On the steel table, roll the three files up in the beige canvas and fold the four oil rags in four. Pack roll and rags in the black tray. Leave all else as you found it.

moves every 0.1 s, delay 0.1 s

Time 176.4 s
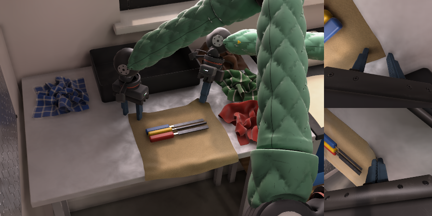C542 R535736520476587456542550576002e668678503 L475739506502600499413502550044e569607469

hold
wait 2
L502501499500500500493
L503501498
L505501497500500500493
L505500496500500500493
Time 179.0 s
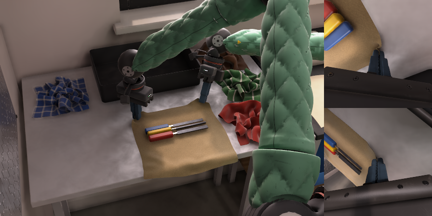C542 R535736520476587457540549577002e668678503 L479739503503600498414504551002e572606468

R502490496510492501500 L501487496499507495500
R502488495512490501500 L502483495499509494500
R503487492513489502500 L503482494500511495500
R504487492512488503500 L503484492501512495500
R505488491511488503500 L504484491503513496500e483487491
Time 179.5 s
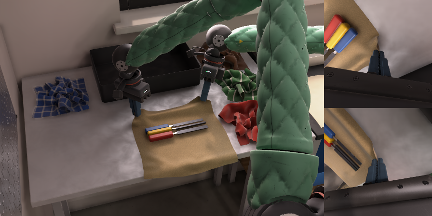C542 R536730517480594472523532592002e670669503 L480732501512599496425512565002e567599464

R505488490511488503500 L504486489505514496500
R504488488511487504500 L504487488506514497500
R504488486511486504500 L504488488506514498500e493493494
R505489487511487503500 L504489488506514498500e500499498
R505491488510487503500 L505490488507514499500e496496495
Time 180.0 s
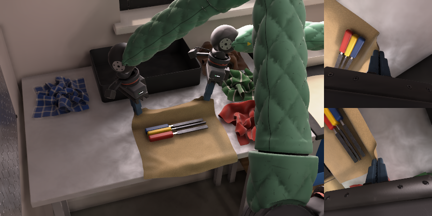C542 R538725511479597487499513599002e675662502 L481726495517599502445508583002e563590455

R505493487509487503500 L504492487508515499500e495495495
R505494486509486503500 L504493486508516500500e497496497
R505496486510486503500 L505495486508515501500e494494495
R505498487509486503500 L505496487508514501500e488491490
R505499486509486503500 L504497486508514501500e491495494
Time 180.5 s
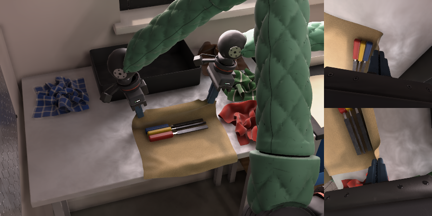C542 R540723505475597498474495596002e679659501 L483723489519597512469494595002e560583448

R505500485509486503500 L504499487508513502500e498501501
R505501486509486502500 L505500488508513502500e502504505
R505503487508487502500 L505501488509514502500e499504504
R505503488509487502500 L504502488509514503500e491499499
R504503488509487502500 L504503487509514503500e489499499
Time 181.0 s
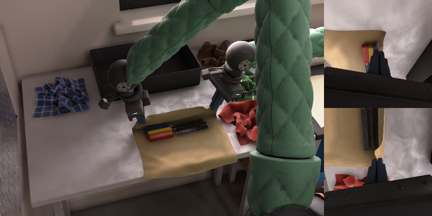C542 R542725498471595507451478584002e683658501 L485725482520596522495478598002e559580445

R504505488509487502500 L504504487510514503500e491503504
R504507489510487502500 L504506489510514504500e495508509
R504508490510488503500 L504507491510513504500e494509510
R504509490510488503500 L504508491510513504500e486506507
R504510490510487502500 L503509490510513504500e485507508
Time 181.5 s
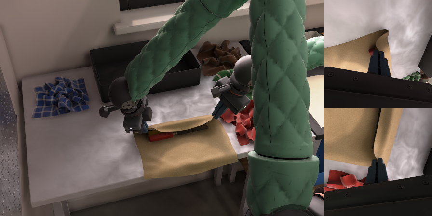C542 R544729492464592517434462565002e686658501 L487729477521592534521462590002e554580445

R503510490510487502500 L502508491509512504500e490511512
R503510491509488502500 L503508492508511503500e489511511
R504508492508490502500 L503506493507510503500
R503506493506492502500 L503504494506507502500
R502504495504495501500 L502502496504505502500
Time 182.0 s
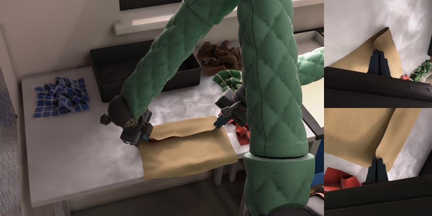C542 R545735488457587523425451544002e689660501 L488733473523587543539451578002e548581446

R502501497503497501500 L501500498502503501500
Re500500500 L501499499
R501499499500500500500
hold
hold
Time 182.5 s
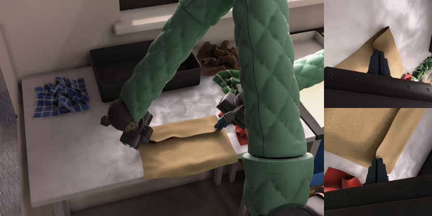C542 R545735488456587523424450542002e689659501 L488734473524587544541450576002e546581446

R501498499500500500520 L501498499500500500520
hold
hold
hold
hold
hold
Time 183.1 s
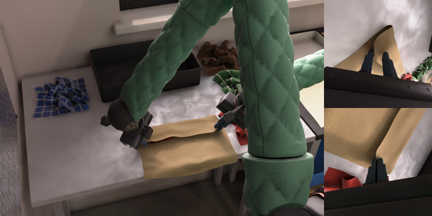C542 R545735488456587523424450542003e689659501 L488734473524587544541450576022e546581445

hold
hold
hold
hold
R504491497500500499500 L499492495499500501500
R508484495499500497500 L497485492498500502500
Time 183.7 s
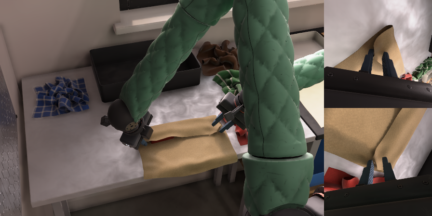C542 R545734488457587523424451542022e689658501 L487733473523587543541451577022e547581445

R510480494499500497500 L497481490498500502500
R509483495499500497500 L497483491498500501500
R505489497 L498489494498500501500
hold
hold
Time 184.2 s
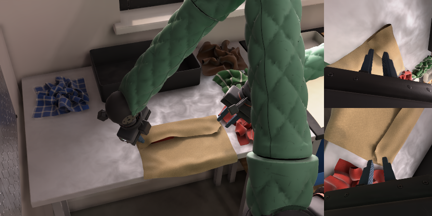C542 R549728486460589522422454542022e690653500 L486727469521589540542454578022e552578443

hold
Le495502501
Le484494489
Le471487478
Le465485473
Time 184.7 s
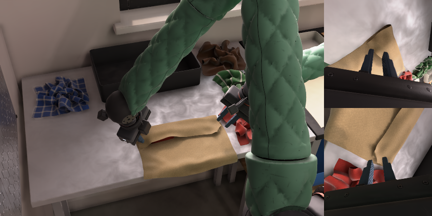C542 R549728486460589522422454542022e690653500 L486727469521589540542455578022e546574436

Le464486471
Le463489471
Le464492472
Le464494473
Le464497474
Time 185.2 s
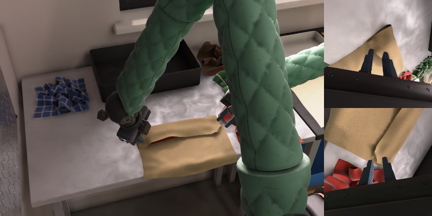C542 R548728486460589522422455542022e691653500 L486727469521589540542455578022e527566417

Le465499475
Le466502477
Le468503478
Le469505480
Le472506483
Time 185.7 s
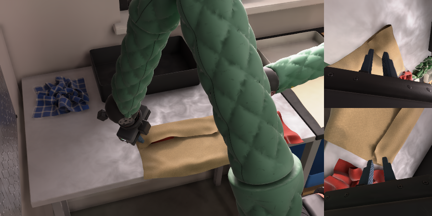C542 R548728486460589522422455542022e691653500 L486727469521589540542455578022e510565400

Le474507486
R501498499500500500522 L502498500500500500540e483506494
R501497498499500498500 L503497501498497500540
R501496497498500497500 L505496504495493500540
R501494497497500496500 L508496507492490500540e549497549
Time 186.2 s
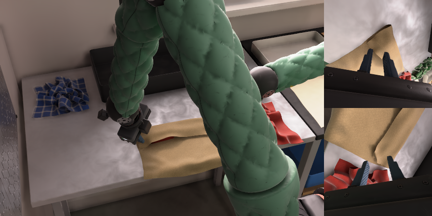C542 R548727485462590521421457543044e690652499 L486726470520590538538457582047e509565398

R501494496497500495500 L510496508491488500529e559500555
R500494495497500495500 L509495508491487501500e560504552
R498493494497500494500 L508495507491487500500
R498492494497500494500 L508496506490487500500
R499492493497500494500 L508496506490487500500
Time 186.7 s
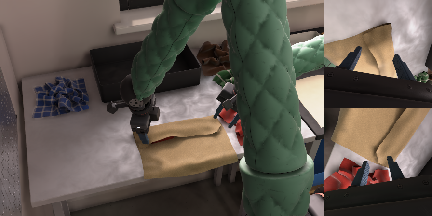C542 R548725483472595515417468545044e684648499 L491725475512596525517473595076e542565421

R499491493495500492500 L509496508491487501500
R498490492494500490500 L510497508491487501500
R497492491494500490500 L510499508491487501500
R497494490495500490500 L510501508492487501500
R497496491496500491500 L511504507492487502500e538527531
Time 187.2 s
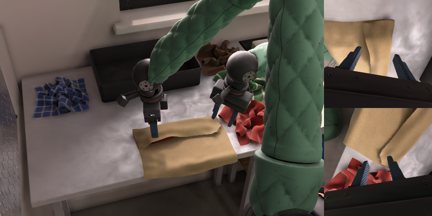C542 R546721480488599505413487548044e675645498 L496725480506599511494489599076e570575438

R497497490497500492500 L511506507493487503500e529524525
R497499491497500494500 L511506507494488503500e517518518
R498500492498500495500 L509505505495490502500e508513513
R498500494499500496500 L507504503497492502500e505511512
R499500495 L505502502498495501500e503509511
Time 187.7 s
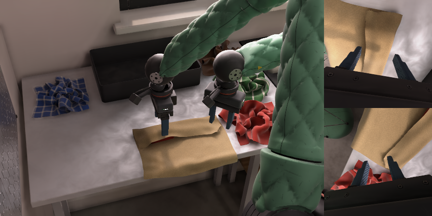C542 R544721476499600501412499548044e666644497 L500728483500600501474499596076e580582444

R501499497499500499500 L503500501499498501500e501507509
hold
R501498500500500500500
hold
hold
R501499499 L500503501
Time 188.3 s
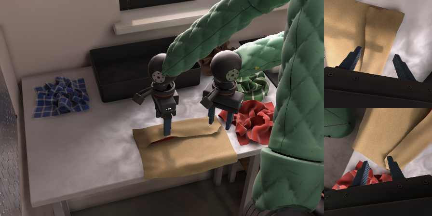C542 R544721476500600500412500548044e666644497 L501729484500600500472500596076e580582444

L500509502500499499500
L500512502
L500512502
L500512500
L501511499
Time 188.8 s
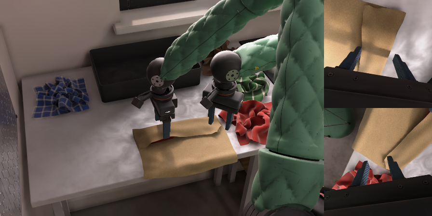C542 R544721476500600500412500548044e666644497 L500735485501600500471500596076e576585449

hold
L501501499
hold
hold
L502498498500500500494
L502498497
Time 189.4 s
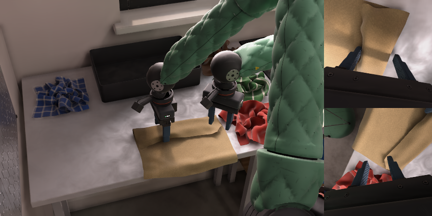C542 R544721475500600500412500548044e666644497 L500737485501600500471500596076e575585450

L502498497
L501498497500500500494
hold
L501499499500500501494
hold
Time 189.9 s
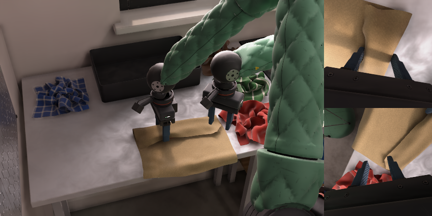C542 R544721475500600500412500548044e666644497 L500737484501600500471500596059e576585449

L501498499500500500494
L501498499
L501499499500500500494
hold
L501497499501500500494
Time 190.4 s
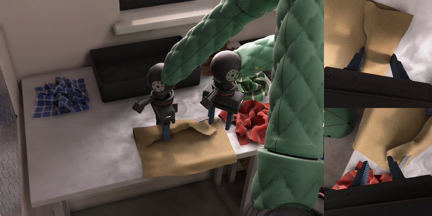C542 R544721476500600500412500548044e666644497 L500738484500600500471500596056e576586450

hold
L501498498500501500500
hold
hold
hold
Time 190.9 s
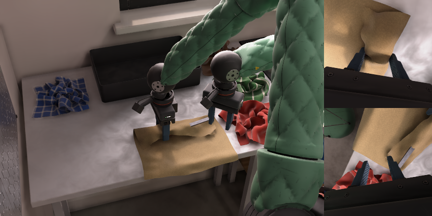C542 R544721475500600500412500548044e666644497 L500737484500600500470500595056e575585449

hold
L499498500
L496498503
L493499504500500500500
L490499505
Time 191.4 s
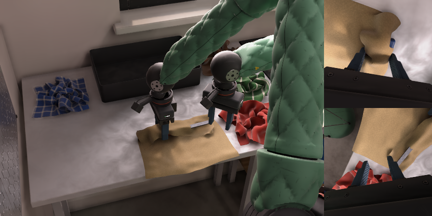C542 R544721476500600500412500548044e666644497 L499737485500600500470500595056e574586451

L490498506500500500500
L490498507
L490499506500500501500
L490499506500500501500
L490498507500499500500
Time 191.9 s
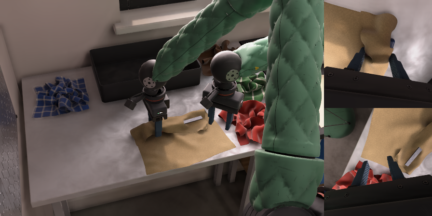C542 R544721476500600500412500548044e666644497 L493737489500600500468500595056e572589454

L490498506
L490498505500500500500
L492498505
L495498503500500500500
L497499502
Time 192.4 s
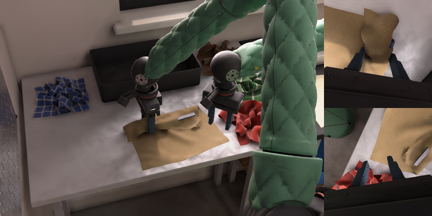C542 R544721476500600500412500548044e666644497 L488737493501600500466500594056e569591456

hold
hold
hold
hold
hold
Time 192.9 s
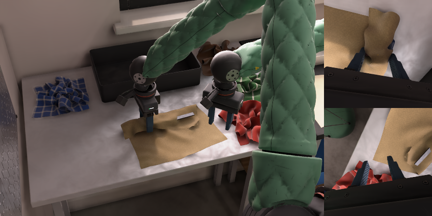C542 R544721476500600500412500548044e666644497 L487737493500600500466500594056e568591456

hold
hold
L501498498
hold
hold
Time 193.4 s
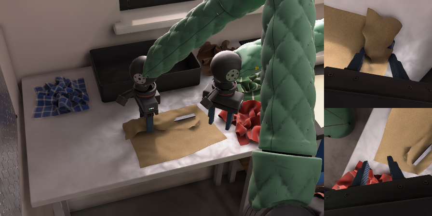C542 R544721476500600500412500548044e666644497 L487737493500600501465500594056e568591456

hold
hold
hold
hold
hold
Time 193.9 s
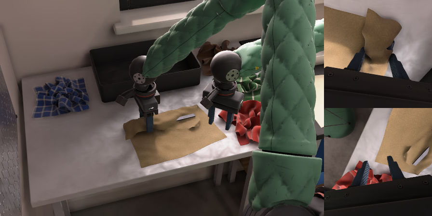C542 R544721476500600500412500548044e666644497 L487737493500600500465500594056e568591456

hold
hold
hold
hold
hold
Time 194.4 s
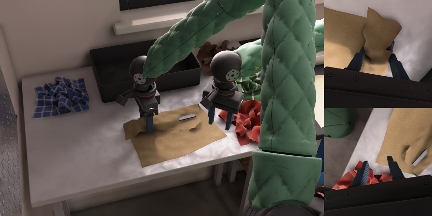C542 R544721476500600500412500548044e666644497 L487737493500600500466500594056e568591456

hold
hold
hold
hold
hold
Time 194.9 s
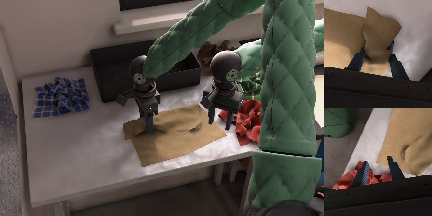C542 R544721476500600500412500548044e666644497 L487737493500600500466500594056e568591456

hold
hold
hold
hold
hold
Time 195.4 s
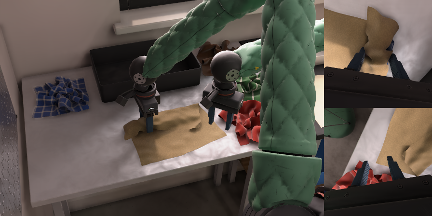C542 R544721475500600500412500548044e666644497 L487737493500600500465500594056e569591457

hold
hold
hold
hold
hold
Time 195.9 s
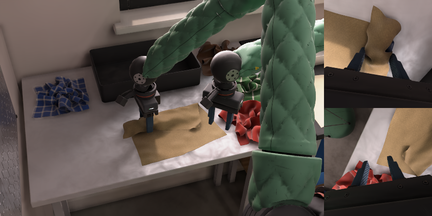C542 R544721475500600500412500548044e666644497 L487737493501600500466500594057e568591456

L501498499
hold
L501498499500500500500
hold
hold
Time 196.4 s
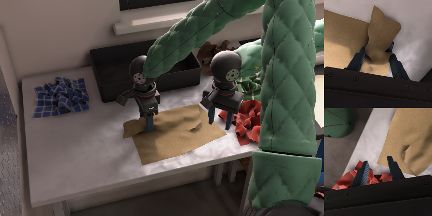C542 R544721476500600500412500548044e666644497 L487737493501600500465500594056e569591456

hold
hold
L501498499500500500500
hold
hold
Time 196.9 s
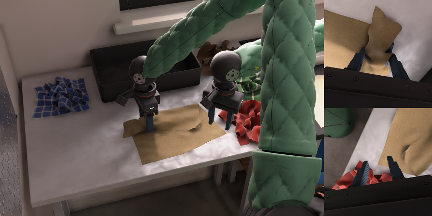C542 R544721476500600500412500548044e666644497 L487737493501600500464500593056e569591457

hold
hold
hold
L501498499500501500518
hold
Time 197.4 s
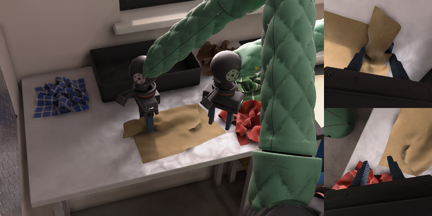C542 R544721476500600500412500548044e666644497 L487737493501600500464500593056e569591457

hold
hold
hold
hold
L501493499500502501500
L501487499500503501500
